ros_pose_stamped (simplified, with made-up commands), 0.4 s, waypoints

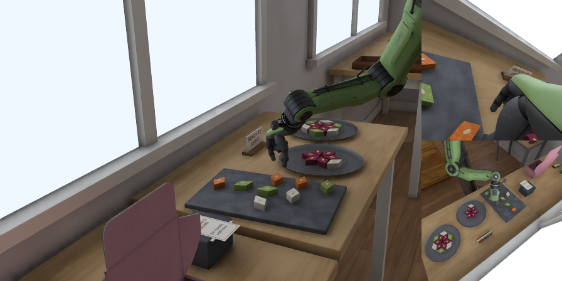R 335 -461 79, -8 0 -100, 14 -99 -1, 27, tips 15 18 125, 15 76 125, 6 43 74, -10 40 66. Base. Camera 880 728 622, -25 -90 -34, -96 29 -5
pose: {position: {x: 0.3352, y: -0.4609, z: 0.0791}, orientation: {x: -0.997, y: -0.071, z: 0.040, w: 0.001}}
gripper: {position: 0.0266}
thumb: {thumb_x: 0.0147, thumb_y: 0.0179, thumb_z: 0.1246}
index: {index_x: 0.0153, index_y: 0.0759, index_z: 0.1251}
middle: {middle_x: 0.0063, middle_y: 0.0432, middle_z: 0.0739}
ring: {ring_x: -0.0098, ring_y: 0.0400, ring_z: 0.0657}
base: {forward: 0.0000, left: 0.0000, turn_left: 0.000}

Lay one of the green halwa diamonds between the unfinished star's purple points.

pose: {position: {x: 0.4569, y: -0.4379, z: 0.0653}, orientation: {x: -0.963, y: -0.264, z: -0.057, w: 0.010}}
gripper: {position: 0.0267}
thumb: {thumb_x: 0.0148, thumb_y: 0.0172, thumb_z: 0.1246}
middle: {middle_x: 0.0063, middle_y: 0.0432, middle_z: 0.0737}
ring: {ring_x: -0.0098, ring_y: 0.0400, ring_z: 0.0658}
